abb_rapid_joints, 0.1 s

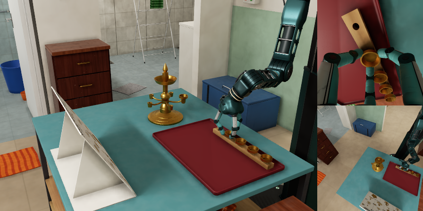R joints -42 9 94 -35 -87 -110, 402 211 42, 0 5 -100, -86 50 3, 35, tips 0 -25 152, 22 13 152, -22 13 152. Torso joints 793. Base. Camera 809 1338 677, -9 -91 -40, -99 11 -1
MoveAbsJ [-41.8,9.0,93.9,-35.4,-87.4,-110.4], vmax, fine, tool0;
g_MoveTo 34.8;
Set_thumb [0.0,-25.4,152.2];
Set_index [22.3,12.9,152.3];
Set_middle [-22.4,12.9,151.7];
Set_torso [792.9];
Set_base [0.0,0.0,0.0];

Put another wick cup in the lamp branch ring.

MoveAbsJ [-40.9,9.9,98.7,-35.1,-91.5,-114.4], vmax, fine, tool0;
g_MoveTo 20.1;
Set_thumb [0.0,-6.8,143.6];
Set_index [-0.5,0.0,139.4];
Set_middle [-1.5,1.0,140.9];
